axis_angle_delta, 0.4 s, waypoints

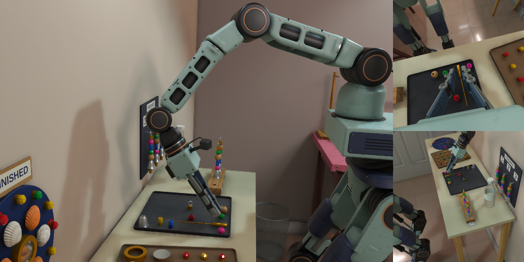R 424 212 59, -55 -2 -84, -5 100 0, 19. Base. Camera 341 1151 499, 14 -96 -24, -99 -15 4

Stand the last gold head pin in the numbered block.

position: 0.0 -0.1 -3.1; rotation: 0.32 -0.47 0.82 0.4
base: 0.0 0.0 0.0
